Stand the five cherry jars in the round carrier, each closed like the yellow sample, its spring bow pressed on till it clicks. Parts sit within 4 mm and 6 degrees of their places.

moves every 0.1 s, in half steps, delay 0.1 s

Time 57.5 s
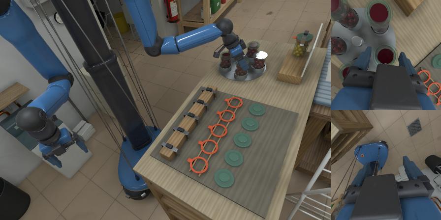C547 R381648340500600500414500449094e363610415 L571658456544590501501500400080e465611455

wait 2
L499482499
L496464496501502501500
L488448481501506504500
L478440465500512508460
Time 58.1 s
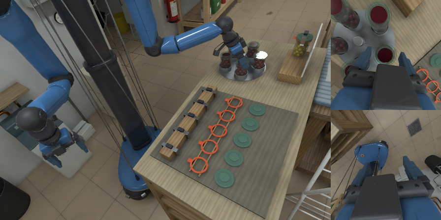C547 R381648340500600500414500449094e363610415 L570654456544590501501500400080e465611455

L465458451501520516500
L454484437501528521500
L450514429502530523500
L448536428505530523500
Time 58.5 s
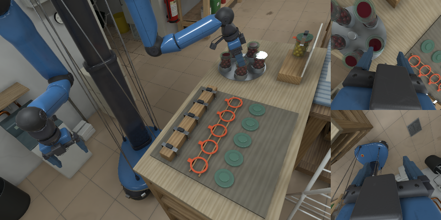C547 R381648340500600500414500449094e363610415 L563645446534594496486500401063e466611454

L447552429505530523500
L448556431507530521500
L448558431507530521500
L449556432507528519500
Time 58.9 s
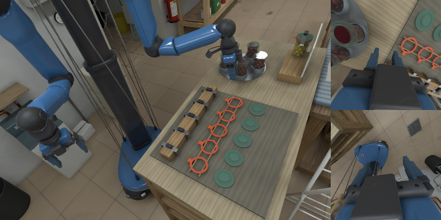C547 R381648340500600500414500449094e363610415 L551655430517598495464501407040e465611453

L455550441507526516500
L463542452507522516500
L475534468505514511500
L486526480503508506500
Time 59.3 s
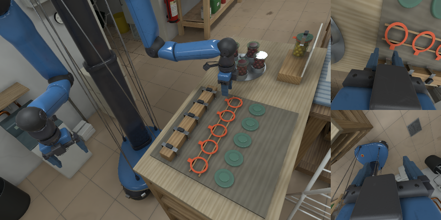C547 R381648340500600500414500449094e363610415 L542665418504600498448501415040e467611451

L492516491
L497508497
L500504500
hold
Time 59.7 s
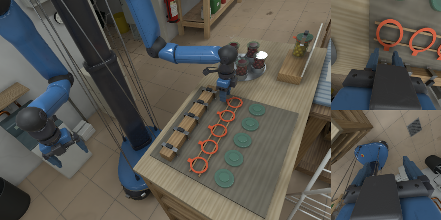C547 R381648340500600500414500449094e363610415 L539671414500600500444500417040e468610450

hold
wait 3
L501500501
hold
hold
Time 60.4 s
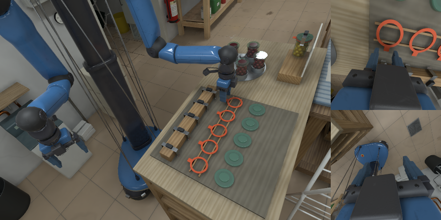C547 R381648340500600500414500449094e363610415 L540671414500600500444500417040e468610450

hold
L499508499500502500500
L499514499
L497514500
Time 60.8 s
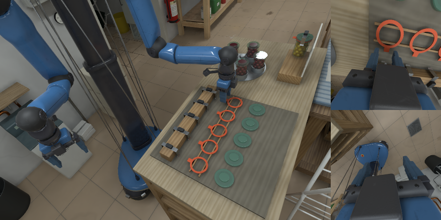C547 R381648340500600500414500449094e363610415 L540672414500600500443500418040e468610450

L500512500500500500460
L500510500
L500506500
hold
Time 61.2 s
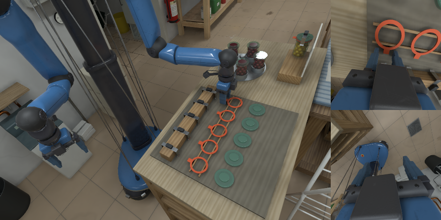C547 R381648340500600500414500449094e363610415 L539675414500600500443500418040e468610450

hold
hold
hold
hold
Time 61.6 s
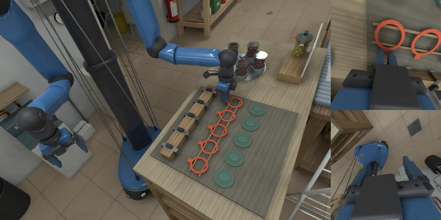C547 R381648340500600500414500449094e363610415 L539675414500600500443500418015e468610450

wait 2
L501486507
L504470518500504500500
L510456543500508500500
L515448565500512500500
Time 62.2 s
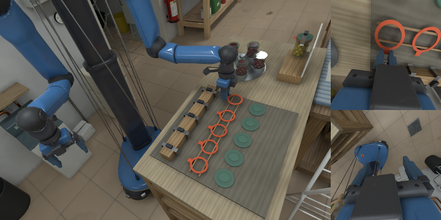C547 R381648340500600500414500449094e363610415 L540672416500600500442500419015e468610451

L521444580500516500500
L523444585501516501500
L523444588501516501500
L523446588501516499500
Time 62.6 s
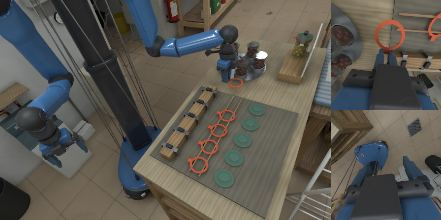C547 R381648340500600500414500449094e363610415 L545658435500600499433499426015e467611453

L523450591501518499500
L523456594503518500500
L524464598501518501500
L527474601501518501500
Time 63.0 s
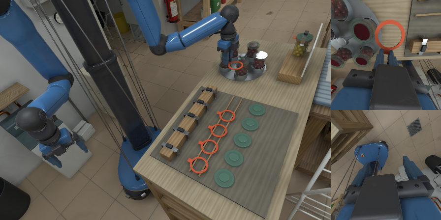C547 R381648340500600500414500449094e363610415 L550648455501600499423500436015e471610455

L528488603503520500500
L527498604503520500500
L527504604500520500500
L527506604500520500500
